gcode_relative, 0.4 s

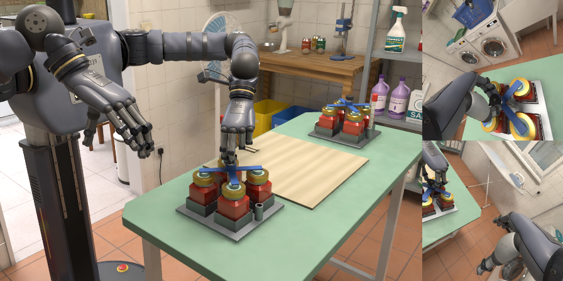R 490 -225 287, 1 0 -100, 94 34 1, 96, tips 15 -12 123, 21 106 124, 4 106 125, -13 107 122, -28 104 102. L 528 82 155, 0 0 -100, -40 92 0, 22, tips 16 -27 124, 24 -64 125, 6 -64 125, -10 -41 57, -21 -41 52. Base. Camera 990 -634 557, -54 74 -39, 81 59 -1

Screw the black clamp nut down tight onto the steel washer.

T2 G91 G1 X-0.1 Y0.2 Z-0.3 A0.0 B0.0 C-42.4 S7.3
T2 M100 (thumb) -0.4 1.1 0.3
T2 M100 (ring) 0.4 -1.8 -0.5
T2 M100 (little) -0.5 -1.2 -1.1
